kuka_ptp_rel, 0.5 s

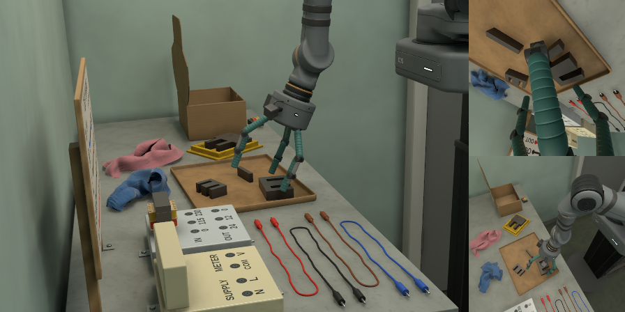R joints -78 110 61 114 137 23 -87, 492 -25 45, 42 -2 -91, -91 5 -42, 128. Torso joints 875. Camera 808 1336 537, -17 -94 -30, -98 20 -5

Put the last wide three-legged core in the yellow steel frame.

PTP_REL {A1 -0.12, A2 0.07, A3 1.05, A4 -0.77, A5 0.40, A6 0.23, A7 -0.50}
